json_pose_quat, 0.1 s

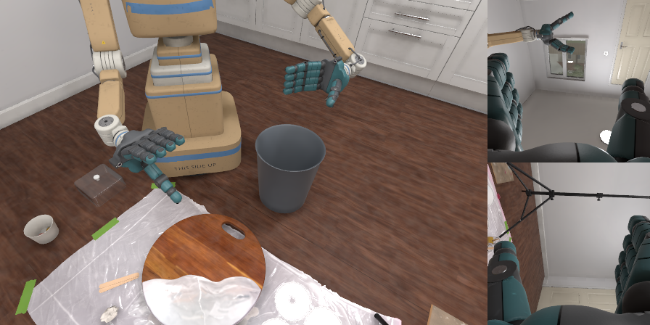R 735 -21 563, 75 67 -2, 0 3 100, 156, tips 0 -96 181, 43 93 183, 14 93 183, -14 93 183, -43 93 183. L 429 456 582, 53 -85 -1, 85 53 0, 156, tips 0 97 180, 43 -93 184, 14 -93 184, -14 -93 184, -43 -93 184. Camera 1235 98 1095, -69 11 -72, 15 99 0
{"right": {"position": [0.735, -0.021, 0.563], "rotation": [0.292, 0.285, 0.655, 0.636], "gripper": 0.156, "thumb": [0.000, -0.096, 0.181], "index": [0.043, 0.093, 0.183], "middle": [0.014, 0.093, 0.183], "ring": [-0.014, 0.093, 0.183], "little": [-0.043, 0.093, 0.183]}, "left": {"position": [0.429, 0.456, 0.582], "rotation": [0.616, 0.345, 0.622, -0.339], "gripper": 0.156, "thumb": [0.000, 0.097, 0.180], "index": [0.043, -0.093, 0.184], "middle": [0.014, -0.093, 0.184], "ring": [-0.014, -0.093, 0.184], "little": [-0.043, -0.093, 0.184]}}

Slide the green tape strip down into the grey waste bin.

{"right": {"rotation": [0.292, 0.286, 0.655, 0.635], "thumb": [0.000, -0.097, 0.181]}, "left": {"position": [0.414, 0.480, 0.618], "rotation": [0.619, 0.344, 0.619, -0.340], "index": [0.043, -0.093, 0.183], "middle": [0.014, -0.093, 0.183], "ring": [-0.014, -0.093, 0.183], "little": [-0.043, -0.093, 0.183]}}
